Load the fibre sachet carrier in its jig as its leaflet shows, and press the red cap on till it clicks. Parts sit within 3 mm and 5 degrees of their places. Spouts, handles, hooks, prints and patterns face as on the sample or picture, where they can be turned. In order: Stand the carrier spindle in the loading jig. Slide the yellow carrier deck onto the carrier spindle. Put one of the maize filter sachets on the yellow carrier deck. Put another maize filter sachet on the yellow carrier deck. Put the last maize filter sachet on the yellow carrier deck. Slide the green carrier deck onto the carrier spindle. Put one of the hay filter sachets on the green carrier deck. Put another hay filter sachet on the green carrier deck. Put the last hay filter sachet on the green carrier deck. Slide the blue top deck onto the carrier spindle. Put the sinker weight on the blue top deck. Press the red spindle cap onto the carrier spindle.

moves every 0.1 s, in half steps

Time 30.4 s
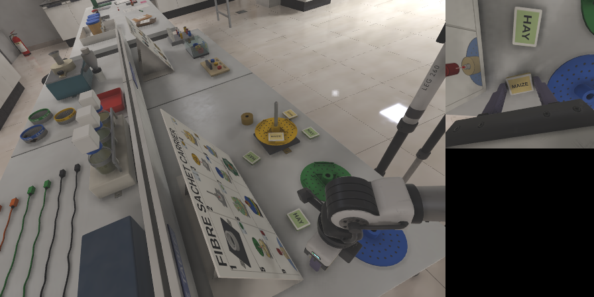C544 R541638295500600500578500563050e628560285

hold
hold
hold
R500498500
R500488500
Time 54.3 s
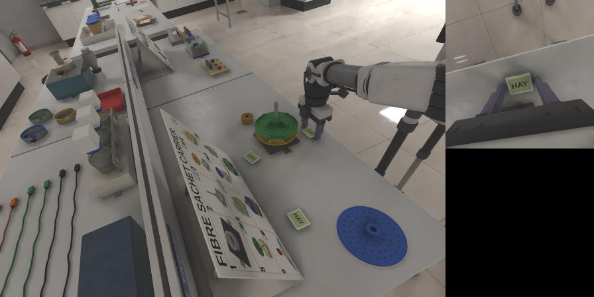C544 R560638398500600500535500406061e580548316

hold
R500500500
hold
R500500500500500500478
hold
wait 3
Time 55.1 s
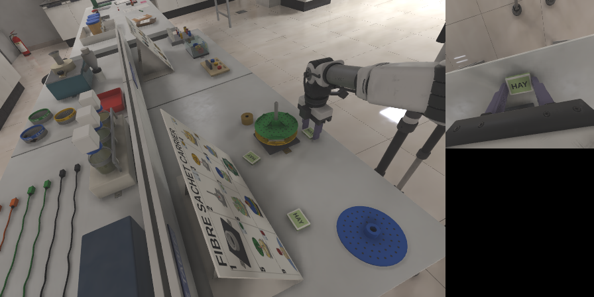C544 R560638398500600500535500406047e580548316

hold
R500496500
R500482500
R500464500
R495438503500504500500
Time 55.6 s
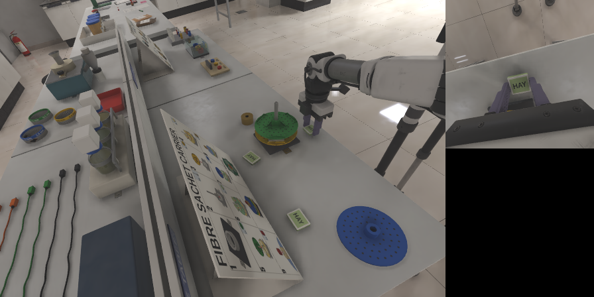C544 R560633398500600500535500406041e581546316

R490414510500508500500
R479398514500520500500e507488497
R473394513500534500500e500502500
R461400511500542500500
R449408512500548500500
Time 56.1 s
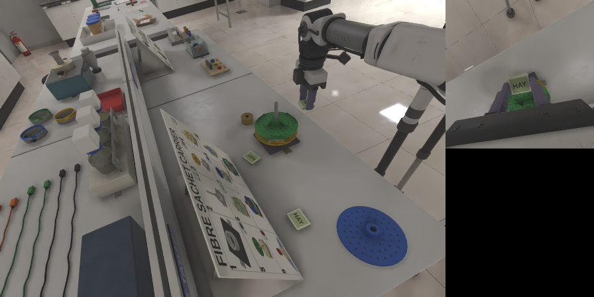C544 R552606402500600500509500400041e583541316

R436420514500550500500
R424436514500552500500
R414456514500552500500
R410476513500548500500
R421504509500542502500
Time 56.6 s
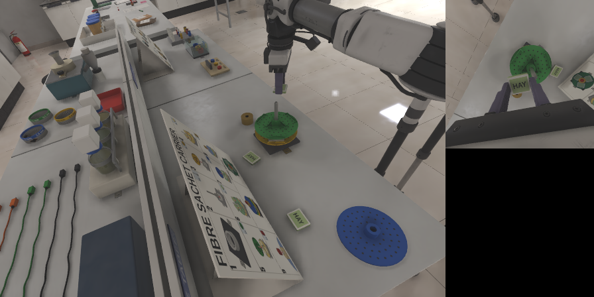C544 R531594405501600500464501407041e576542325

R434530505500536502500
R453554499500532502500
R471570494500528502500
R483578493500524500500
R489576492500518500500
